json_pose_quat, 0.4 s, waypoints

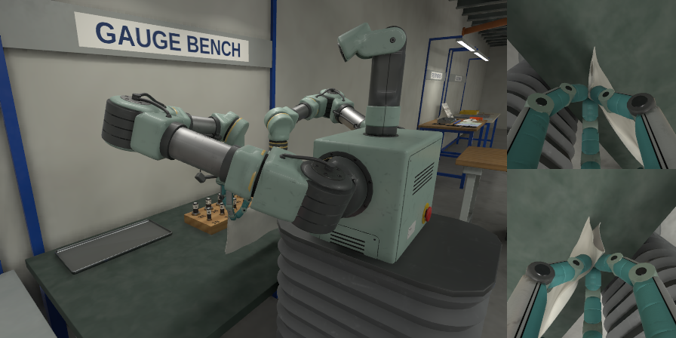R 375 -111 1030, 0 0 -100, -100 -1 0, 5, tips 0 -9 146, 9 8 147, -9 7 147. L 373 92 1030, 0 -1 -100, 100 1 0, 4, tips 0 7 146, 10 -7 147, -9 -7 147. Base. Camera -191 641 1372, 64 -72 -26, -75 -67 0
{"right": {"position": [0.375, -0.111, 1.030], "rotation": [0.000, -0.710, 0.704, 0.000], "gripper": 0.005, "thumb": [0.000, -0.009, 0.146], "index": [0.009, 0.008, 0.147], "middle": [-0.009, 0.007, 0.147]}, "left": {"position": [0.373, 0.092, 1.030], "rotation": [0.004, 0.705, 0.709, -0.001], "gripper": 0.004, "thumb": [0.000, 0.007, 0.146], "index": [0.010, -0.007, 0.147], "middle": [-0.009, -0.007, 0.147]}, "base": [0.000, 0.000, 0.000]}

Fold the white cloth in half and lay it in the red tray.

{"right": {"position": [0.375, -0.109, 1.030], "gripper": 0.000, "thumb": [0.000, -0.003, 0.143], "index": [0.009, 0.005, 0.146], "middle": [-0.009, 0.005, 0.147]}, "left": {"position": [0.373, 0.095, 1.030], "gripper": 0.000, "thumb": [0.000, 0.003, 0.143], "index": [0.009, -0.005, 0.147], "middle": [-0.008, -0.005, 0.147]}, "base": [0.000, -0.010, 0.000]}
